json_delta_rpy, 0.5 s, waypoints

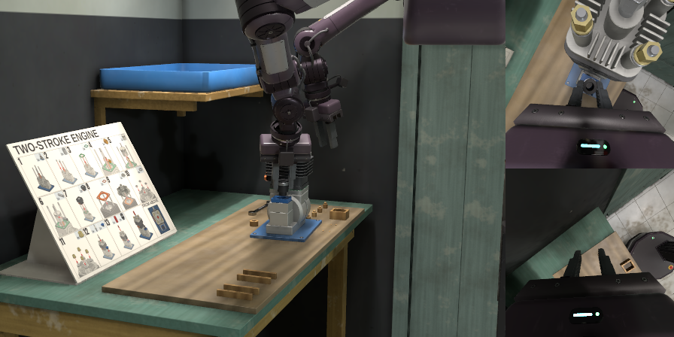R 425 -520 186, -15 -25 -96, -85 52 0, 32. L 433 -152 140, 16 -38 -91, -92 -39 0, 23. Base. Camera -92 1473 475, 34 -92 -17, -94 -35 0

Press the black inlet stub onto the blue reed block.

{"right": {"position": {"x": -0.2, "y": -0.5, "z": 0.0}, "rotation": {"roll": 0.4, "pitch": -0.1, "yaw": 0.2}}, "left": {"position": {"x": 4.2, "y": -1.1, "z": -1.2}, "grip": 0.15}, "base": {"forward": 0.0, "left": -0.2, "turn_left": 0.0}}
